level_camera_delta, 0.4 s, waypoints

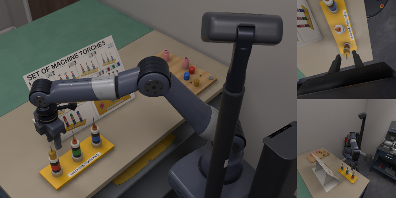R -321 967 842, -1 100 0, 70 1 -71, 38. Base. Camera 1147, 0 67 74, 100 0 0

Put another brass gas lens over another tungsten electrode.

R622487580500474500500 B500500500
